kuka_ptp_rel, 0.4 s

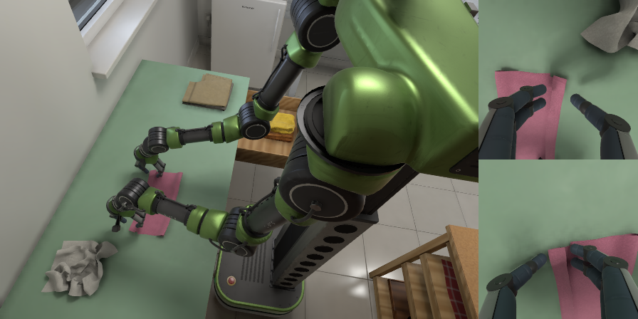R joints -13 11 69 -11 -44 -161, 566 -123 160, -5 1 -100, -100 1 5, 35, tips 0 -26 145, 12 26 147, -12 26 147. L joints -15 9 76 -13 -50 -159, 564 113 193, -5 0 -100, 100 3 -5, 36, tips 0 27 145, 12 -26 147, -12 -26 147. Torso joints 744. Base. Camera 214 471 1190, 0 -58 -82, -99 -14 9

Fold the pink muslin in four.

R: PTP_REL {A1 0.09, A2 0.65, A3 -0.93, A4 0.01, A5 0.29, A6 -0.05}
R: GRIP(19.1)
R: SET_thumb({thumb_x 0.0, thumb_y 10.3, thumb_z -2.7})
R: SET_index({index_x 0.0, index_y -8.2, index_z -2.2})
R: SET_middle({middle_x 0.0, middle_y -8.5, middle_z -2.4})
L: GRIP(36.3)
